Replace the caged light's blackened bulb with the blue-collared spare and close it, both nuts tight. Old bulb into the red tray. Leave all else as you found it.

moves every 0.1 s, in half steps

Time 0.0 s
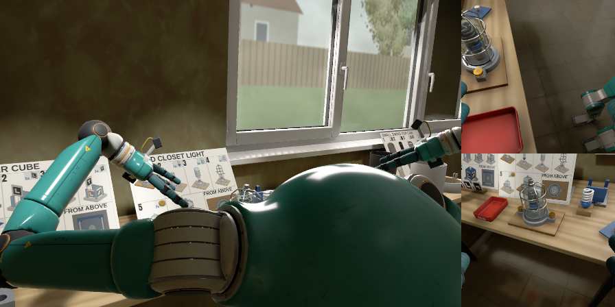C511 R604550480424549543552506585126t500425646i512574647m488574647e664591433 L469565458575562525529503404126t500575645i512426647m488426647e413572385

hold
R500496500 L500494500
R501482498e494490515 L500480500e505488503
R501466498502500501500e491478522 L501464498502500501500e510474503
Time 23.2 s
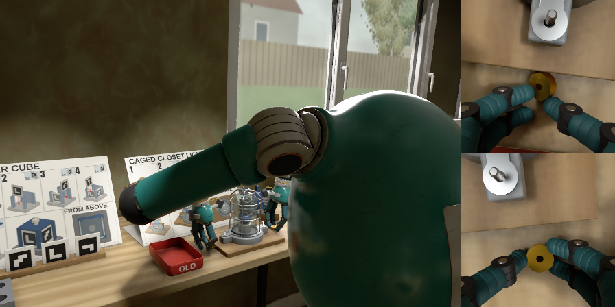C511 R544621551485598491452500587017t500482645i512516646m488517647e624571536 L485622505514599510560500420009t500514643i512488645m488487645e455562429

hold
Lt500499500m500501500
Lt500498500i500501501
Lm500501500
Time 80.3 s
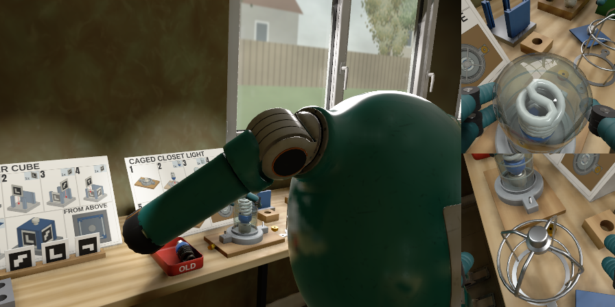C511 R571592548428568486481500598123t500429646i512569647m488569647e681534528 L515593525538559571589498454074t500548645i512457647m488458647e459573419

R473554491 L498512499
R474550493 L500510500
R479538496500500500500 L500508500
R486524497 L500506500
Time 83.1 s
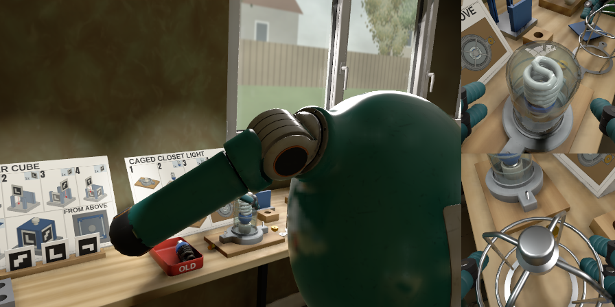C511 R565600547428568486481500598090t500444646i512554647m488547647e675544530 L510591516538559571589498454099t500559645i512443647m488443647e455569408

R500436500i500485500 L470478453500502500500
R494412499 L467476450
R487400495 L466476449502504501500
R472398488500498500500 L465476450502504501500
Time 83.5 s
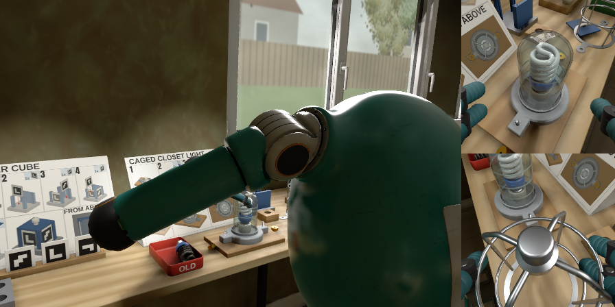C511 R564583547428568487481500598090t500443646i512554647m488547646e676535532 L503585505539559571588499453099t500559645i512443647m488443647e451559396

R455402482498496499500 L465476450503504499500
R444406478497496501500 L466476453503504499500
R439412475499496502500 L469480459500504500500
R432420470500496500500 L479486471500504500500
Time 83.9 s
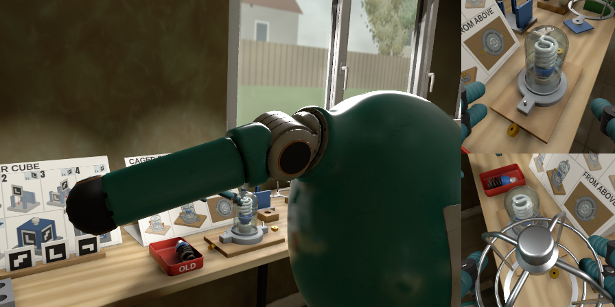C511 R553562542429568484479500598090t500443646i512554647m488547646e668531539 L496580495541558571587500450099t500559645i512443647m488443647e448546384

R427432467500496500500 L489490483
R417456464500496500500 L493496492
R407478462500496500500
R398490457500496500500e390508531
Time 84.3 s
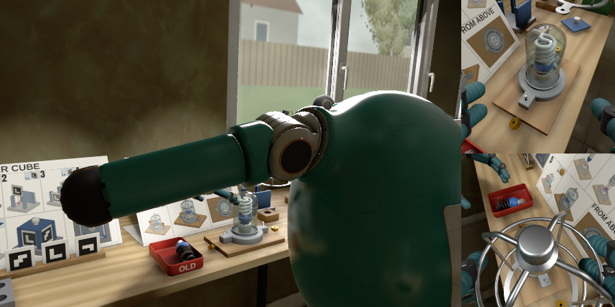C511 R535552535430569482476500597090t500443646i512554647m488547646e648532548 L494579493542558570586500449099t500559645i512443647m488443647e448543381

R398496457499496502500e392506523
R414506463500496500500
R432520470
R460536482
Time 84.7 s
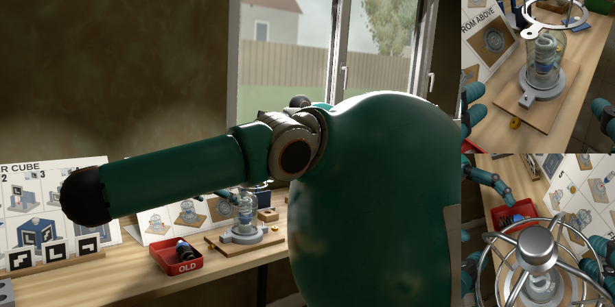C511 R516554527430569480473501596090t500443646i512554647m488547646e627534551 L494579493542558570586500449099t500559645i512443647m488443647e448543381

R484552492
R498560499
R500562500
R500560500
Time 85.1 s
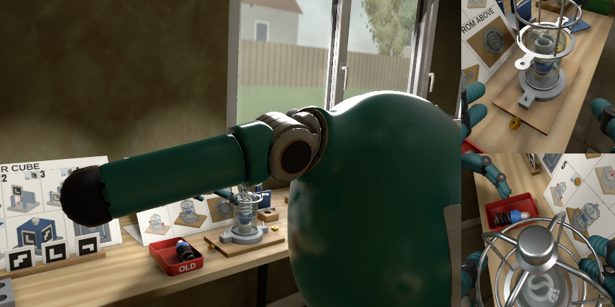C511 R513566526430569480473501596090t500443646i512554647m488547646e627541550 L494579493542558570586500449099t500559645i512443647m488443647e448543381

R500556500
R502556501
R503556499
R501552498
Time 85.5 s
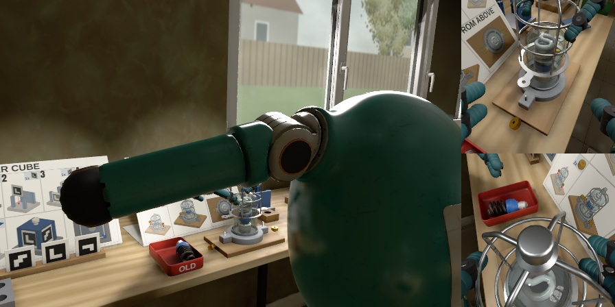C511 R514578526430568480473501596090t500443646i512554647m488547646e628548548 L494579493542558570586500449099t500559645i512443647m488443647e448543381

R500548500
R500538500
R502522501
R500508500
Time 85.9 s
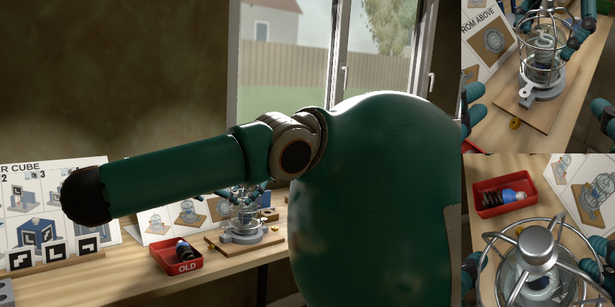C511 R513586526430568480473501596090t500443646i512553647m488547646e629552547 L494579493542558570586500449099t500559645i512443647m488443647e448543381

R500502500
hold
hold
R501500498500498500500
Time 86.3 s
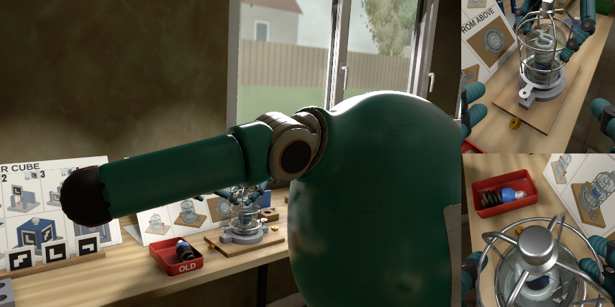C511 R513587526430568480473501596090t500443646i512553647m488547646e629552547 L494579493542558570586500449099t500559645i512443647m488443647e448543381

R500500496500496500500
R498500495500496500500
R497500496
R499504497500498500500
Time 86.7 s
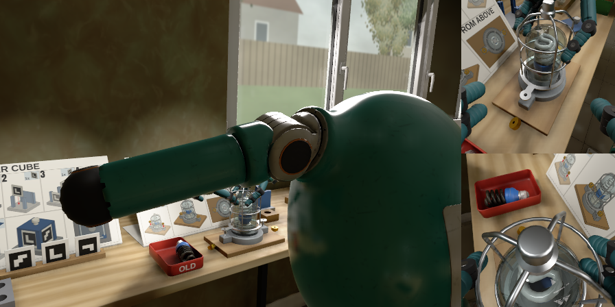C511 R513587525430568479471501596090t500443646i512554647m488547646e628552547 L494579493542558570586500449099t500559645i512443647m488443647e448543381

R501508498
R500512500
R500514500
R501516498
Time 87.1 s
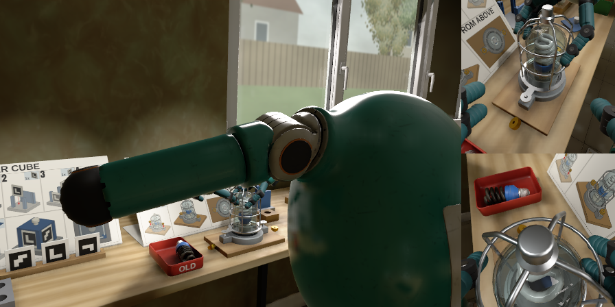C511 R513589525430568478471501596090t500443646i512554647m488547646e628553546 L494579493542558570586500449099t500559645i512443647m488443647e448543381

R500512500
R500510500
R500508500
R500506500
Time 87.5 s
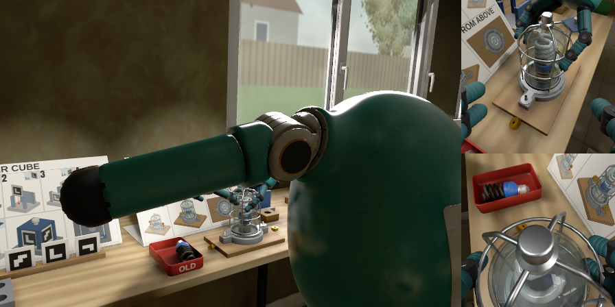C511 R513592525430568478470500596090t500443646i512554647m488547646e628555546 L494579493542558570586500449099t500559645i512443647m488443647e448543381

hold
hold
R500500500t500506500i500493500m500497500 L498504504498502504500t500489500i500509500m500508500
R500498500t500499500i500500501m500500501 L495510509495504506500t500486500i500512500m500511500
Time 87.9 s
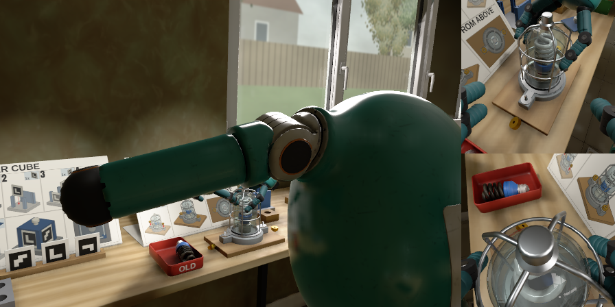C511 R513592525430568478470500596090t500443646i512554647m488547646e628555546 L494580493541558570586500449096t500557645i512444647m488444647e448543381

Rt500499500i500501500m500501500 L490518515488508510500i500512500m500511500
Rt500498500i500503500m500503500 L486524522481510515500i500512500m500511500
Rt500497500i500503500m500503500 L484532528477514518500t500497500i500512500m500512500
Rt500493500i500508500m500512500 L482536531477516519500t500497500i500512500m500512500
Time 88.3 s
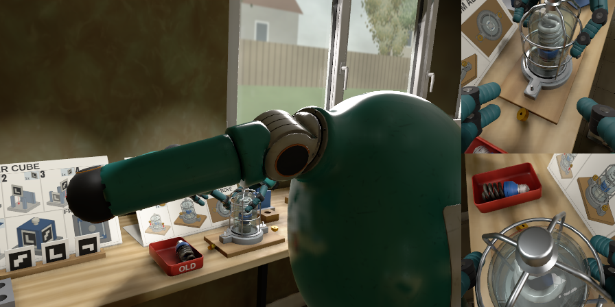C511 R513592525430568478471501596096t500440646i512557647m488550646e628555546 L491585497540570559582502442070t500545645i512459647m488458647e446545392

Rt500487499i500513500m500521499 L482536531476516521500t500494500i500512500m500512500
R502498501t500491500i500509500m500519499 L484536532475514523500t500492500i500512500m500512500
R506494501t500497500m500509500 L484536532475514523500t500488500i500510500m500511500
R510490503m500501500 L482536531476516521500t500488500i500505500m500506500
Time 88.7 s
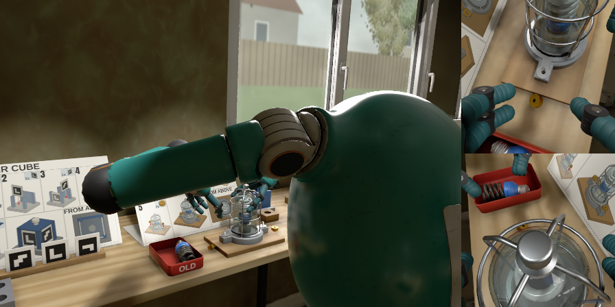C511 R514591525430568478471501596122t500429645i512568647m488570646e629554546 L487594504533585541574503433048t500537646i512473647m488472647e445548410

R519482507 L482536531476516521500t500488500i500503500m500504500
R527472509m500498500 L482538531477516522500t500498499i500503499m500503499
R537466512 L485536530477514522500t500495499i500507499m500507499
R544466516 L488536528478512520500t500498500i500501500m500501500
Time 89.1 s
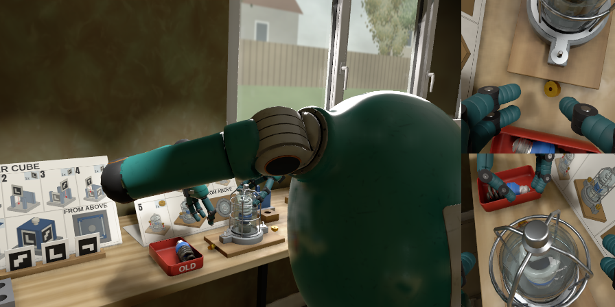C511 R519586527430568478471500596119t500431645i512568647m488567646e634550547 L483602510523595521564502424035t500529645i512477646m488477646e448548427

R554474521 L493534523483510516500t500493499i500503499m500504499
R564482528 L495536518490508511500t500499501i500497501m500497501
R577494535 L501534512495504506500t500499500m500498500
R584502538 L505532507t500501501
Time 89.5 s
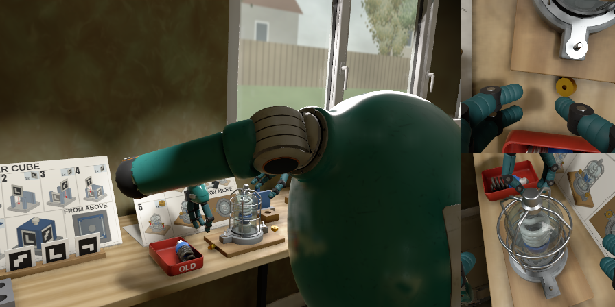C511 R533582533430569478471500596119t500431645i512568647m488567646e648545545 L482610514516598511560500420031t500525645i512477646m488477647e452550436

R579506538 L508530506
R570506534 L507528504
R551506524500500500500 L505518503
R529504513 L504510502
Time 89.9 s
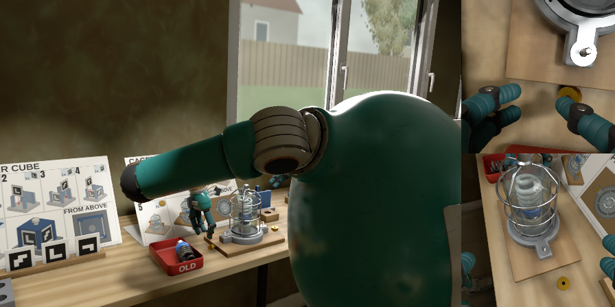C511 R548583539430568478471501596119t500431645i512568647m488567646e663540540 L483615515515598511560500420032t500525646i512476647m488476646e453552438

R512502506 L500506500
hold
hold
hold
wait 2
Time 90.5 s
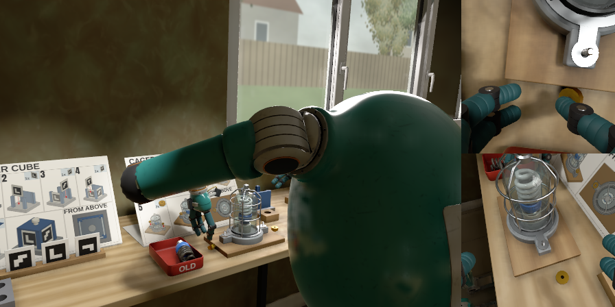C511 R550583540430568478471501596119t500431645i512568647m488567646e664540540 L483616515515598512560500420032t500525646i512476647m488476646e453553437

R499504502501498498500t500508500i500492500m500491500 L502502501
R498508504503498495500t500512500i500488500m500487500 L504504497
R497514505505496491500t500511500i500489500m500488500 L506508496
R494520508506496488500t500507500i500489500m500488500 L507510495
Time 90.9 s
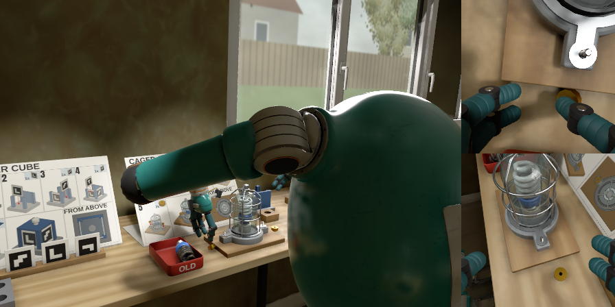C511 R549586541434572478468500595097t500442646i512557647m488555646e662540541 L484617514515598512560500420032t500525646i512476647m488476646e453553437

R493524510506494483500t500505500i500489500m500487500 L506508492
R493528510507494481500t500504500i500489500m500487500 L505506491
R493528510509494482500t500506500i500489500m500488500 L505504491
R493528510509494482500t500508500i500489500m500488500 L505504491
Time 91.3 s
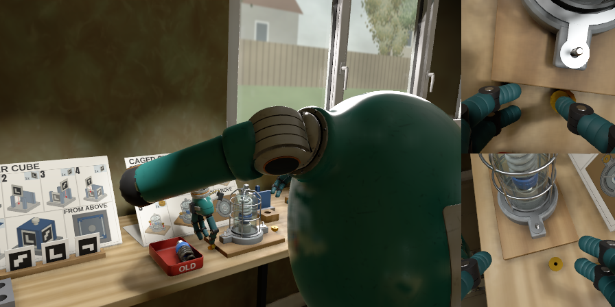C511 R548592543445581480464499593078t500448646i512544647m488541646e655541544 L486618512515598512560500420032t500525646i512476647m488476646e453554436

R493528510507494481500t500509500i500488500m500488500 L503502490
R495528511508494480500t500509500i500488500m500488500 L504502488
R493528510510494480500t500509500i500488500m500488500 L504502488
R493528510509494482500t500509500i500488500m500495500 L504502488
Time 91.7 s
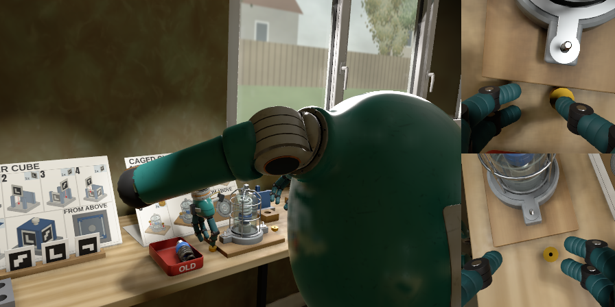C511 R547598546458589483460498592053t500458646i512531647m488527646e646542547 L486619510515598512560500420032t500525646i512476647m488476646e453554434

R493528510507494481500t500511500i500494500m500495500 L505502487
R493528510507492481500t500512500i500495500 L506502483
R493528510509492482500t500512500 L506500483
R493528510509494482500t500503499i500496499m500497499 L506500483
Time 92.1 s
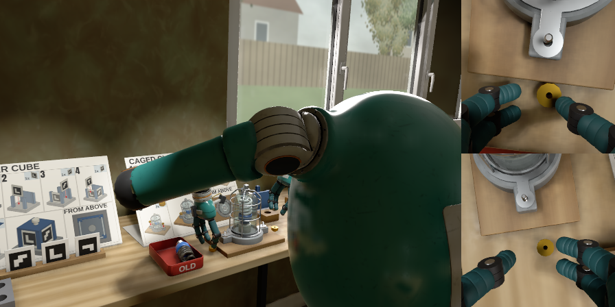C511 R546604548472595487455499589036t500472646i512525647m488524646e637543548 L487619506515598512560500420032t500525646i512476647m488476646e452554432

R493528510508496484500t500503500i500499500m500499500 L505500487
R493530510508494484500t500504499i500497499m500498500 L503500490
R495530506506496488500t500509498i500495499m500495499 L502500496
R495530502504498493500t500501500i500499500m500499500 L501500498
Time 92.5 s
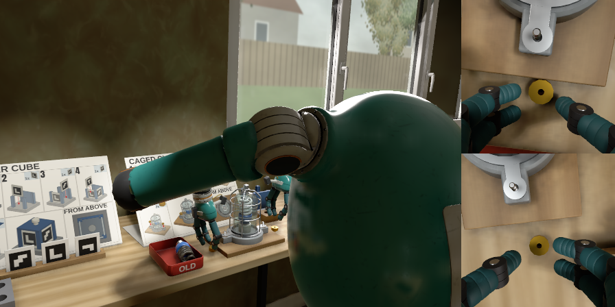C511 R545611550482598491452500588027t500477644i512521646m488521646e629544549 L488619505515598512560500420032t500525646i512476647m488476646e451554430

R498532499t500500501i500502500m500502500
R498532499m500503501
R498530499
R496526498
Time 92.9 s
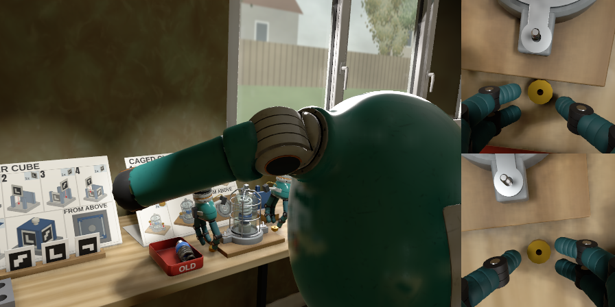C511 R544618550483598491452500588031t500475646i512524646m488524647e627548548 L488619505515598511560500420032t500525646i512476647m488476646e451554430

R498518499
R500510500501500498500
R500506500
R498502499500500500500
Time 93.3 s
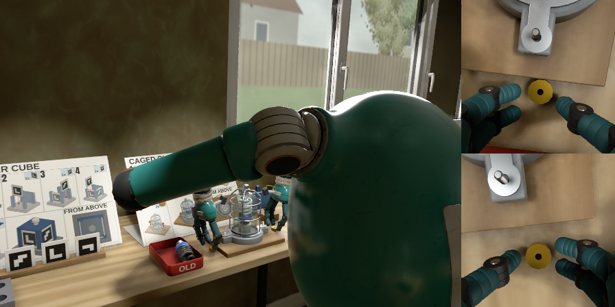C511 R544620550483598491452500588031t500475646i512524646m488524647e626549548 L488619505515598511560500420032t500525646i512476647m488476646e451554430

hold
hold
L504502500500492500500
L506504501499484502500
L509504500499480502500
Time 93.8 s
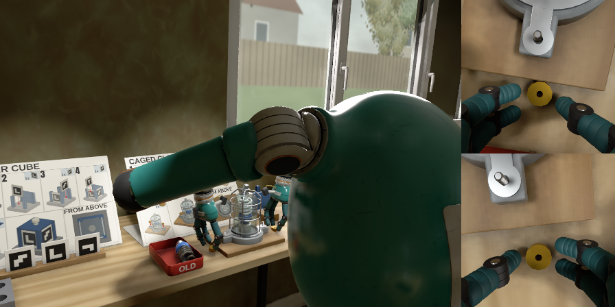C511 R544620550483598491452500588031t500475646i512524646m488524647e626549548 L489620505514598512564500423032t500525646i512476647m488476646e451555430

L507506499499480502500
L504510500498486499500
L502514501
L500514500
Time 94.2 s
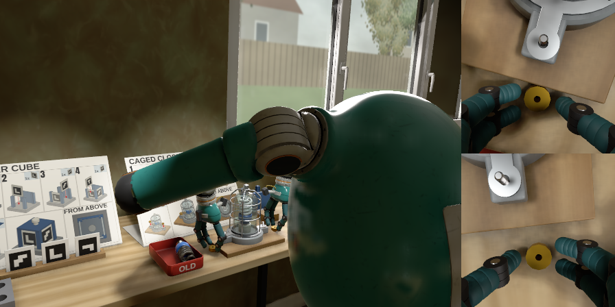C511 R544620550483598491452500588031t500475646i512524646m488524647e627549548 L490622505513598512572499430032t500525646i512476647m488476646e452557430

L500510500
L500504500
hold
hold
L500502500t500495500i500506500m500504501
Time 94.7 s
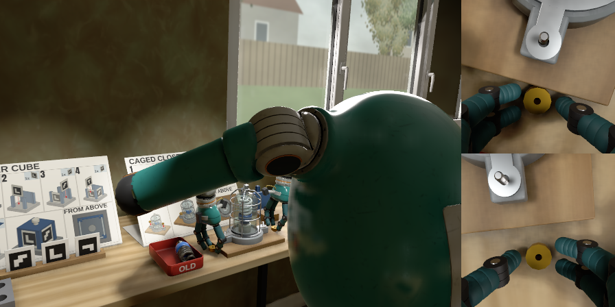C511 R544620550483598491452500588031t500475646i512524646m488524647e627549548 L490623505513598512572500430032t500525646i512476647m488477646e452557430

L502504501
Lt500495500
L503504499500500500500t500495500i500506500m500505500
Lt500495500i500504500m500506500
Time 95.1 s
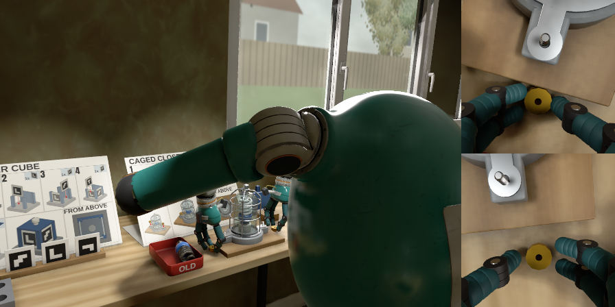C511 R544620550483598491452500588031t500475646i512524646m488524647e626549548 L490623505512598513572501430022t500519646i512482647m488479647e453557430

Lt500499500i500501500
L497504496498504499500t500497499i500503499m500501500
L494504495498506499500t500494498i500506498m500501499
L490504493500510500500t500491497i500509497m500503499
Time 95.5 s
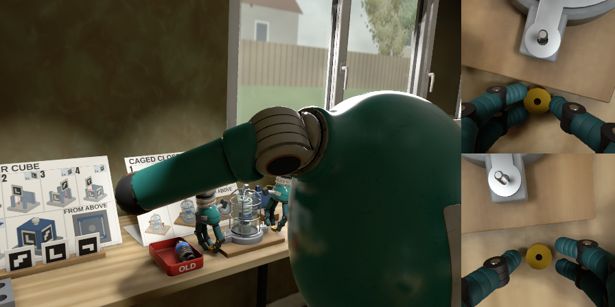C511 R544620550483598491452500588031t500475646i512524646m488524647e627549548 L489623504512598512569500428018t500518646i512482647m488483646e452557430

L487502491500512500500t500491497i500509497m500503499
L488502492500510500500t500491496i500511496
L491502495500508500500t500493497i500509497m500503499
L495500497t500494498m500502499
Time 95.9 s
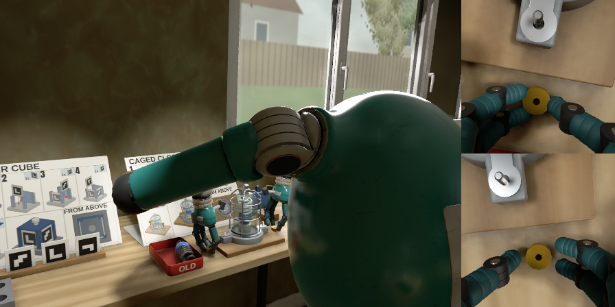C511 R544620550483598491452500588031t500475646i512524646m488524647e627549548 L487623503513598512564500423016t500517645i512482647m488485645e451556429

Li500510497
Li500509497
Lt500494498m500501500
Lt500496499i500506498
Lt500498500i500502500m500501500
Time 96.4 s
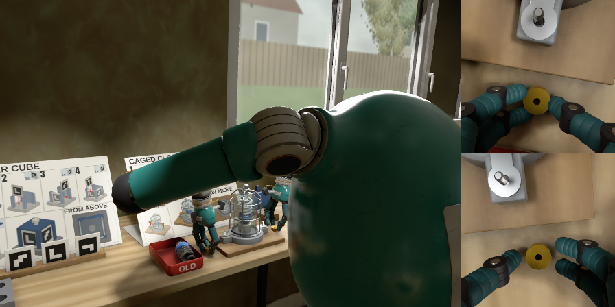C511 R544620550483598491452500588031t500475646i512524646m488524647e627549548 L487623503513598512564500423016t500517645i512482647m488485645e451556428

L502500501t500501500i500499500m500499500
L503502504501502498500t500502500i500498500m500498500
L504502505502504496500t500503500i500497500m500496500
L503500504t500504500i500496500m500495500
